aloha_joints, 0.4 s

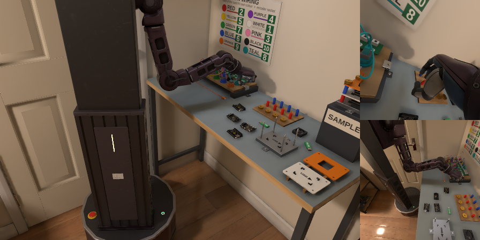R joints -8 6 78 107 5 -59 11, 135 -608 898, 10 -25 -96, 10 -96 26, 11, tips 14 23 91, 15 56 91, 6 37 62, -8 33 56, -18 33 50. Torso joints 767. Base. Camera -1058 -228 1446, 85 -4 -53, -4 -100 1
[-0.147, 0.113, 1.360, 1.860, 0.086, -1.022, 0.192, 0.14, 0.014, 0.023, 0.091, 0.015, 0.056, 0.091, 0.006, 0.037, 0.062, -0.008, 0.033, 0.056, -0.018, 0.033, 0.050, 0.767, 0.000, 0.000, 0.000]

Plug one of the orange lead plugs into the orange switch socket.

[-0.308, -0.016, 1.150, 1.939, 0.000, -1.008, 0.077, 0.14, 0.015, 0.023, 0.091, 0.015, 0.056, 0.091, 0.006, 0.036, 0.062, -0.008, 0.033, 0.056, -0.018, 0.033, 0.049, 0.767, 0.000, 0.000, 0.000]
